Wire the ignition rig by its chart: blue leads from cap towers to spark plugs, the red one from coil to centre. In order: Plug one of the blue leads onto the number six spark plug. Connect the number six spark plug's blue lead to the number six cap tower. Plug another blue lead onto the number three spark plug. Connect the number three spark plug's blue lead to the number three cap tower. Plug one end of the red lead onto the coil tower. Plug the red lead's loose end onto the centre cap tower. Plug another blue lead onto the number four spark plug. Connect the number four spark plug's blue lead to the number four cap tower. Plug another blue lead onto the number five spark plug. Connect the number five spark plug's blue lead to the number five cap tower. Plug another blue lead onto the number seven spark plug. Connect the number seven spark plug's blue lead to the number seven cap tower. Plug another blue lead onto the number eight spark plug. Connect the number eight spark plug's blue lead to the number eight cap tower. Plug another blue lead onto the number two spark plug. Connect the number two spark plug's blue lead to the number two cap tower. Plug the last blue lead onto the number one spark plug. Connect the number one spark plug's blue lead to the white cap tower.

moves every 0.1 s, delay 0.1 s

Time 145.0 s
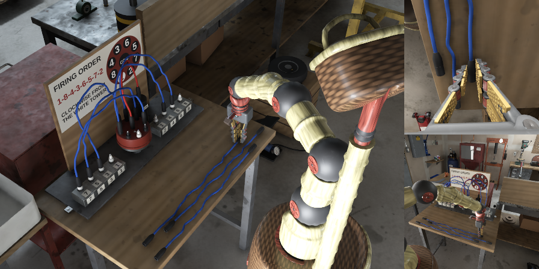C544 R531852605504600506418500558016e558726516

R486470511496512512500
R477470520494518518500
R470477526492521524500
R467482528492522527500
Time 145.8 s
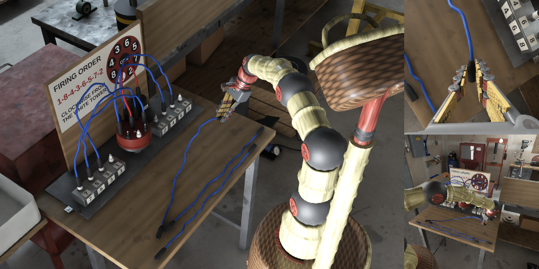C544 R510835622451587498462481590016e563730531

R465481530491518533500
R465481530491517533500
R466480530492517533500
R465480530492517533500
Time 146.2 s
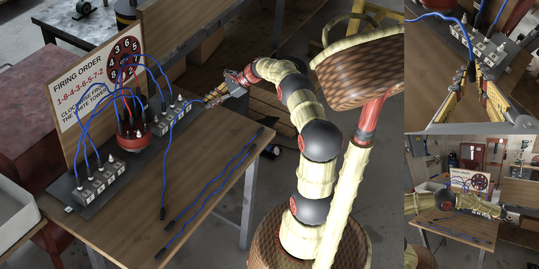C544 R496828635419559504493483598016e564739540

R465480531493517533500
R464483531494515532500
R464489529496514529500
R469499523497511522500
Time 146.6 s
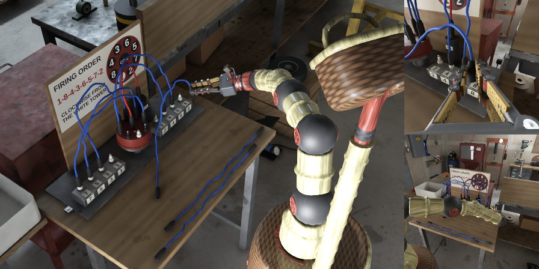C544 R479821649404517521521497598016e561753547

R477508513499507512500
R487510505500503505500
hold
hold
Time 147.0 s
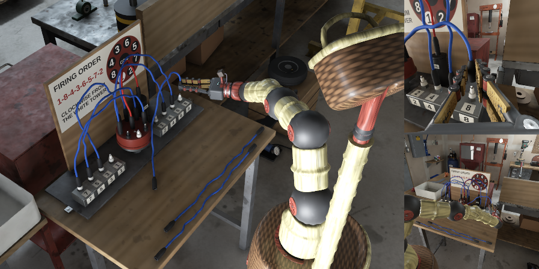C544 R473824654404507527527500596016e557760550

R500498498
hold
hold
hold
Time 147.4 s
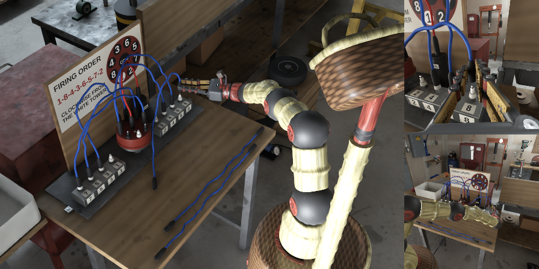C544 R473825653404507527527500596016e557760549

hold
hold
hold
R501505499499500499500
